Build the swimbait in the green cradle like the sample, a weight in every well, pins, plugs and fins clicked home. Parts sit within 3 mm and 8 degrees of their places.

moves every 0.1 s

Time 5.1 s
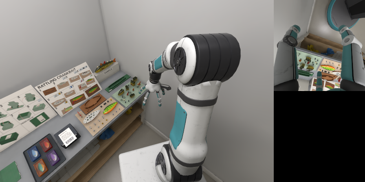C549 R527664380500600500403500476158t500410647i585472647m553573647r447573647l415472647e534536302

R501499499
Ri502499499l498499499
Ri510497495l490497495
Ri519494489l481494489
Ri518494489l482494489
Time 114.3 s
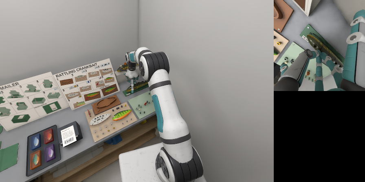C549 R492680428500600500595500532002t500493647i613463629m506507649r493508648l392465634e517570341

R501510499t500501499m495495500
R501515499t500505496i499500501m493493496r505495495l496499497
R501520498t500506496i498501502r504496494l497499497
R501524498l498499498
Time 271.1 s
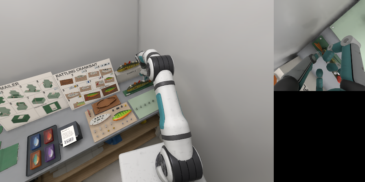C549 R528681447530594517414534462021t500499647i525491609m516522609r485522608l474492608e524577346

R500495497501507503500t500501499
R499492495503515506500
R499491492504523509500
R497491488504528510500
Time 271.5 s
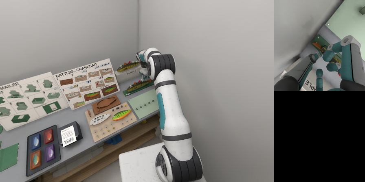C549 R527679446526596515406528483020t500500646i525491609m516522609r485522608l474492608e525575345

R496490487503531511500
R496490486502532511500
R496491485502532510500
R495492485501532510500
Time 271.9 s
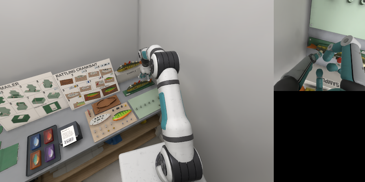C549 R525675440517598509404514524020t500500646i525491609m516522609r485522608l474492608e527570342

R495492485500533510500
R495493486499533509500
R496494487499532508500
R497496488498529507500
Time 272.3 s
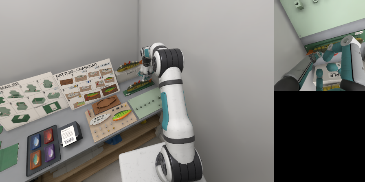C549 R522673434507600504426502568020t500500646i525491609m516522609r485522608l474492608e529566340

R498498491498523505500
R499500495498516504500
R500501497499509502500
R501500499
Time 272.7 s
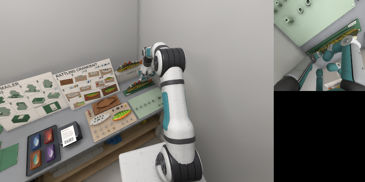C549 R520672431500600500452500588020t500500646i525491609m516522609r485522608l474492608e530565340

hold
hold
Rt500499500i501500500r499500501
Rt500487506i504499511m502503511r497503512l497499511
Rt500461510i519494531m512516531r488516531l481494531
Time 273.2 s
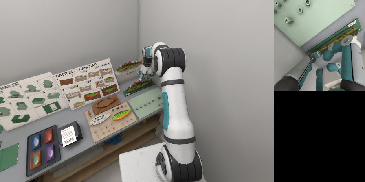C549 R520672431500600500452500588023t500497648i526491611m516522611r484522611l474492611e530565340

Rt500430505i544486537m527537537r473538537l456485537
Rt500429495i552483524m532544524r468545524l447483524
Ri537488508m523531508r477532508l463488508
hold
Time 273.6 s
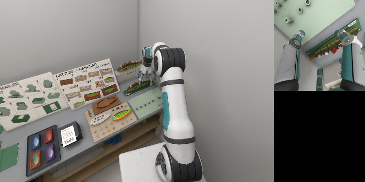C549 R520672431500600500452500588146t500419650i577475648m548566648r452566648l422475648e530565340

Rt500491497i508498499m505507499r495507499l492497499
Rt500495498i505499499r497504499
Rt500496498m502503499
Rt500502499i499500500m499499500r501499500l502501500
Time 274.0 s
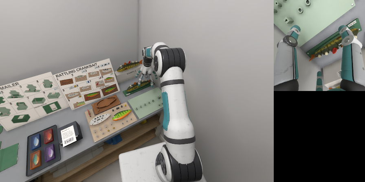C549 R520672431500600500452500588158t500410647i585472647m553572647r447573647l414472647e530565340

Rt500506500i495502500m497496500r503496500l506502500
R501499500t500509500i492503500m495493500r505493500l508503500
R502499501t500510500i490503500m494492500r506492500l509503500
R502500501501500499500t500509500i490503500m494492500r506492500l510503500
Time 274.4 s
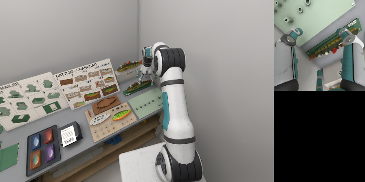C549 R521672432500600500452500588145t500420647i577475647m547565647r453565647l424475647e530565340

R502500501t500507500i490503500m494492500r506492500l510503500
R502499501501500499500t500506500i490503500m494492500r506491500l510503500
R502499501t500505500i490503500m494492500r506491500l510503500
R502499502500500499500t500506500i490503500m494492500r506491500l510503500
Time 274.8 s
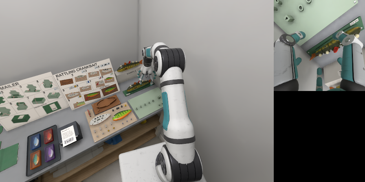C549 R521673432502600501452500588125t500428647i566479647m541556647r459556647l434479647e530566340

R503500502501500498500t500507500i490503500m494492500r506491500l510503500
R503500502501500498500t500508500i490503500m494492500r507491500l511503500
R502499502t500509500i489503500m494491500r507491500l511504500
R502500502501500499500t500509500i489504500m493491500r507491500l511504500
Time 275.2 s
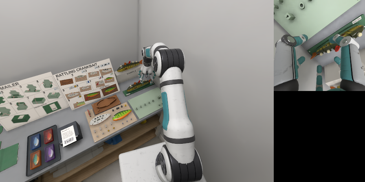C549 R522673434504600502452500588099t500438647i552483647m533545647r468544647l448483647e529566341

R503500503501500498500t500508500i489504500m493491500r507491500l511504500
R503500503501500498500t500508500i489504500m493491500r507491500l511503500
R503500503501500498500t500509499i489504499m493490499r507491499l511503499
R503500503501500498500t500510499i489504499m493490499r507490499l511504499
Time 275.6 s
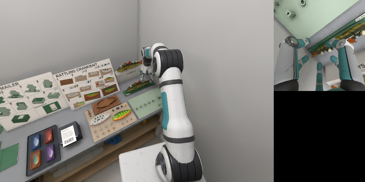C549 R523673436507600503452500588074t500449647i539487647m525534647r476533647l461487647e529567341

R503500503501500498500t500511500i489504500m493490500r507490500l511504500
R503501503501500498500t500511500i489503500m493490500r507490500l511504500
R503501503502500498500t500511500i489503500m493490500r507490500l511504500
R503501503502500498500t500511500m493490500r505494500l507502500
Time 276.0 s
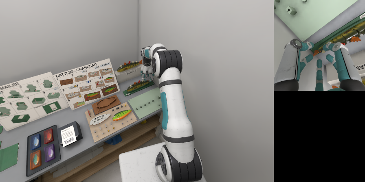C549 R524674437510599505452500588045t500463646i526491647m516523647r484522647l474492647e529568342

R503500503501500498500t500511501i495502500m496495500r503495500l505502500
R504501504501500498500t500511501i495502500m497496500r502496500l504501500
R504502504501500498500t500508499i499500499m499498499r501499499l501500499
R503502503501500498500t500510495i484505492m490487492r510487492l516505492
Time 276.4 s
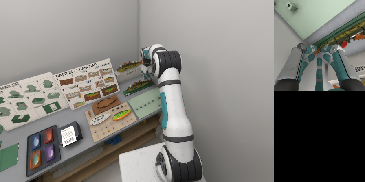C549 R526675439513599507452501588028t500476647i520494647m512517647r487517647l479493647e528570343

R503501503501500498500t500502500i499500500m500499500r501499500l502500500
R504501503501500498500t500503499i497501498m498497498r502497498l503501498
R504502504501500498500t500513494i486505491m491487490r509488491l514505491
R503503504501500498500t500499501i504499502m503504502r497504502l496499502
